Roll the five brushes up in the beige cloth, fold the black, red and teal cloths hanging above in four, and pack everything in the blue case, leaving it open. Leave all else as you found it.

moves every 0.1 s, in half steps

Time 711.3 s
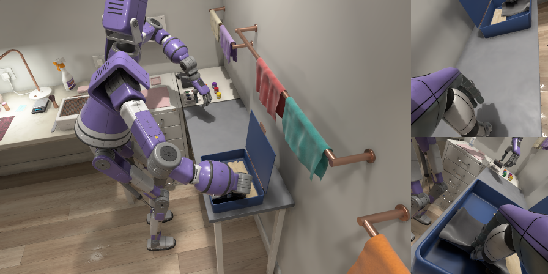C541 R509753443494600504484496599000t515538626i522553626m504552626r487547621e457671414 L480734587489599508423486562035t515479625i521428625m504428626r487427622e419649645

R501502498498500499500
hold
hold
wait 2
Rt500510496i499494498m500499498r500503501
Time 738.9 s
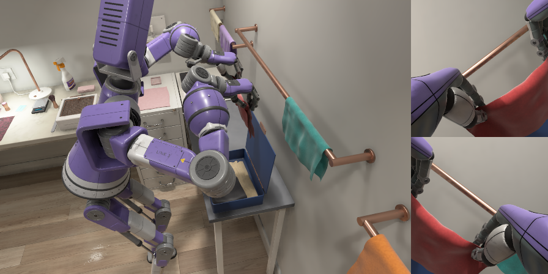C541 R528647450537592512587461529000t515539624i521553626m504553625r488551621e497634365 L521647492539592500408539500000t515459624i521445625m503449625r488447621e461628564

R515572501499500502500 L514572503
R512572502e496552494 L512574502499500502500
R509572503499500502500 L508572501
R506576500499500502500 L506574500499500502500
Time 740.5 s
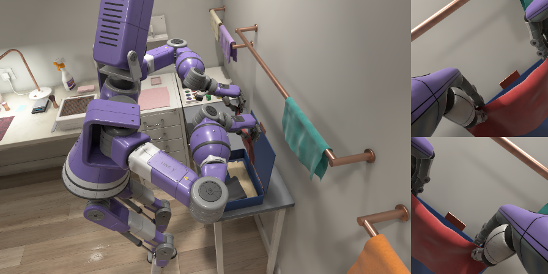C541 R530681450534593511589464529000t515539624i521553626m504553625r488551621e492655362 L523681492536593500407536499000t515459624i521445625m503449625r488447621e460647565

hold
hold
hold
hold
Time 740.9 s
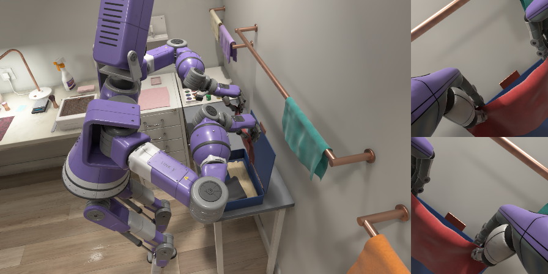C541 R530681450534593511589464529000t515539624i521553626m504553625r488551621e493655362 L524681492536593500407536499000t515459624i521445625m503449625r488447621e460647565

hold
hold
hold
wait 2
B500502500
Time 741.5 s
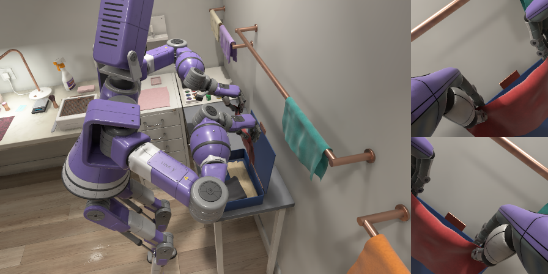C541 R530680450534593511589464529000t515539624i521553626m504553625r488551621e493655362 L524681492536593500407536499000t515459624i521445625m503449625r488447621e460647565

B500506500
B500511500
B500516500
B500520500
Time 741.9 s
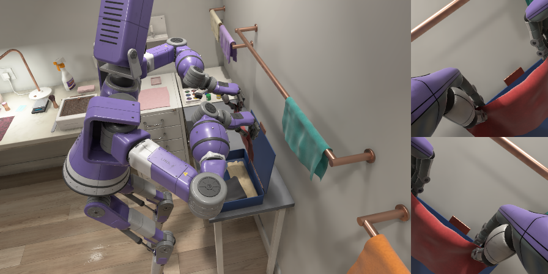C541 R530681455534593511589464529000t515539624i521553626m504553625r488551621e492655366 L523681497536593500407536499000t515459624i521445625m503449625r488447621e459647568

B500524500
R500500500 B500528500
B500531500
B501534500
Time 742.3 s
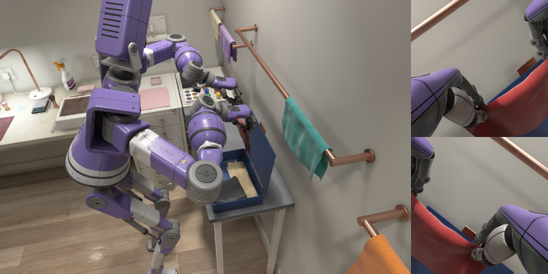C541 R528681466534593511589464529000t515539624i521553626m504553625r488551621e490655376 L521681508536593500407536500000t515459624i521445625m503449625r488447621e457647579

B501536499
B500538499
B500539500
B500541500
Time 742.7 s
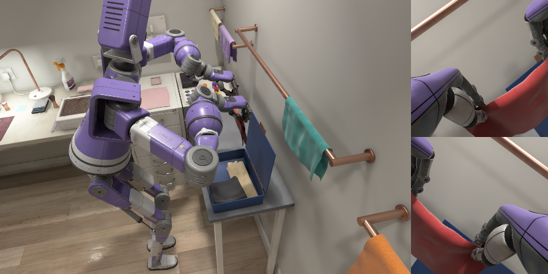C541 R526680482534593511589464529000t515539624i521553626m504553625r488551621e488655391 L519681524536593500407536500000t515459624i521445625m503449625r488447621e455647594

B500540500
B500541500
B501539500
B501538500
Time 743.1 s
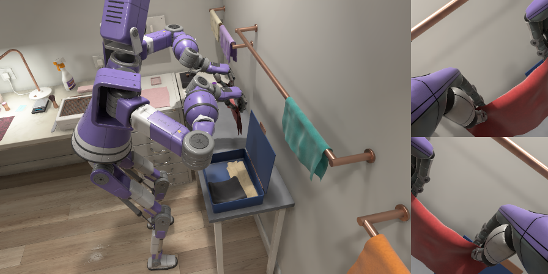C541 R523680496534593511589464529000t515539624i521553626m504553625r488551621e485655408 L516681538536593500407536500000t515459624i521445625m503449625r488447621e453647611

B500535500
B500532500
B500529499
B500525499
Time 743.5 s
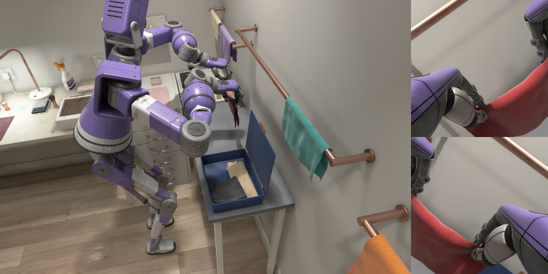C541 R521680511534593511589464529000t515539624i521553626m504553625r488551621e483655421 L514681553536593500407536500000t515459624i521445625m503449625r488447621e451647624

B500522500
B500518500
B500514500
B500509500
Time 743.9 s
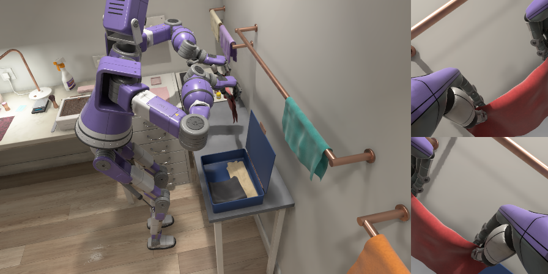C541 R520680517534593511589464529000t515539624i521553626m504553625r488551621e482655429 L513681560536593500407536500000t515459624i521445625m503449625r488447621e450647632

hold
hold
hold
hold
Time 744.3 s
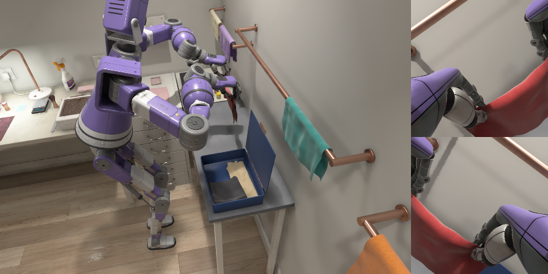C541 R520681517534593511589464529000t515539624i521553626m504553625r488551621e482655429 L513681560536593500407536500000t515459624i521445625m503449625r488447621e450647632

hold
hold
hold
hold
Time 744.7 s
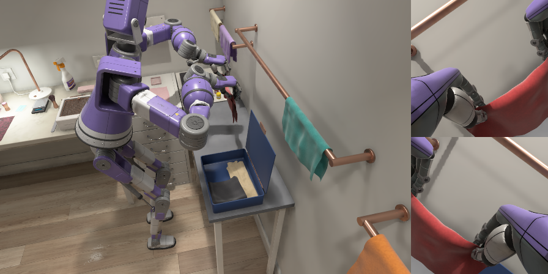C541 R520681518534593511589464529000t515539624i521553626m504553625r488551621e482655430 L513681560536593500407536500000t515459624i521445625m503449625r488447621e450647633

hold
hold
hold
hold
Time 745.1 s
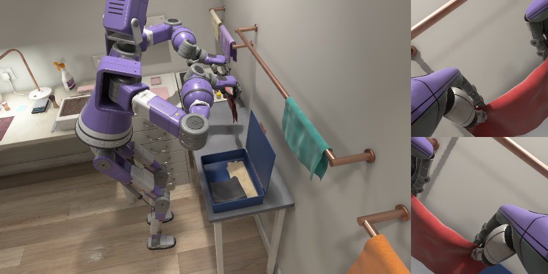C541 R520681518534593511589464529000t515539624i521553626m504553625r488551621e482655430 L513681560536593500407536500000t515459624i521445625m503449625r488447621e450647633

hold
hold
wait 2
R500506500 L500506500
R501516503 L501516503
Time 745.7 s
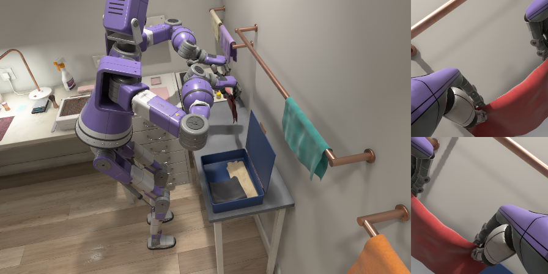C541 R520681518534593511589464529000t515539624i521553626m504553625r488551621e482655430 L513681560536593500407536500000t515459624i521445625m503449625r488447621e450647633

R503532503499500502500 L502532505499500502500
R502544505499500504500 L504544506501500504500
R504556508499500504500 L504558508
R505564508499500504500 L504564508499500504500
